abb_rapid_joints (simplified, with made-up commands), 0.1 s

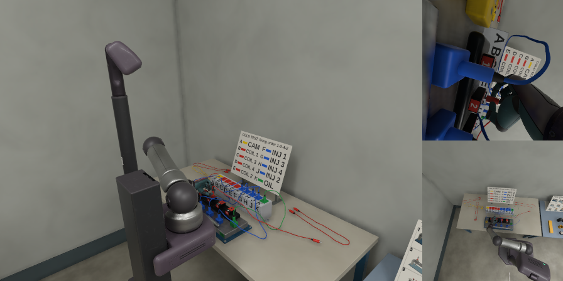R joints -80 74 -23 82 112 -58 -104, 468 342 110, 47 -79 -40, 87 49 6, 1, tips 17 35 105, 21 57 108, 6 45 63, -10 44 55, -22 42 50. Torso joints 806. Base. Camera -348 -735 903, 57 76 -32, 79 -61 -4
MoveAbsJ [-79.9,74.4,-22.6,81.6,112.3,-58.0,-104.5], v10, fine, tool0;
g_MoveTo 1.2;
Set_thumb [17.1,35.0,105.3];
Set_index [20.8,57.5,108.4];
Set_middle [6.3,44.9,62.7];
Set_ring [-10.1,43.6,55.3];
Set_little [-21.8,42.4,50.2];
Set_torso [805.5];
Set_base [0.0,0.0,0.0];

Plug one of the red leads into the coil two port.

MoveAbsJ [-80.5,76.2,-22.9,81.2,112.0,-58.3,-101.6], v80, fine, tool0;
g_MoveTo 0.0;
Set_thumb [19.4,49.9,97.9];
Set_index [21.8,41.4,97.8];
Set_middle [6.3,44.8,62.9];
Set_ring [-10.2,43.7,55.1];
Set_little [-21.3,42.3,50.4];
Set_base [0.2,0.0,0.0];
